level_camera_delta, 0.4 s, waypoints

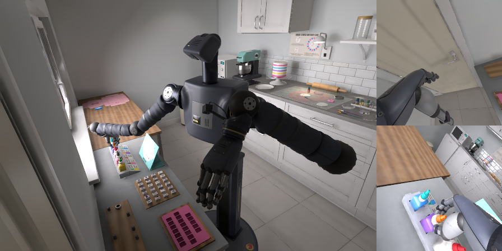R -599 760 1321, 0 100 0, 55 0 84, 21, tips 11 29 124, 25 63 125, 7 66 125, -10 43 56, -22 42 51. L 43 386 425, 0 100 0, 67 0 74, 96, tips 15 12 123, 21 -106 124, 4 -106 125, -13 -107 122, -28 -104 102. Base. Camera 860, -3 44 90, 100 7 0

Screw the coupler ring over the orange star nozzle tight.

R501499500500500500507t499496500i500504500m500505500r500500500l500499501 L501500500 B500500500
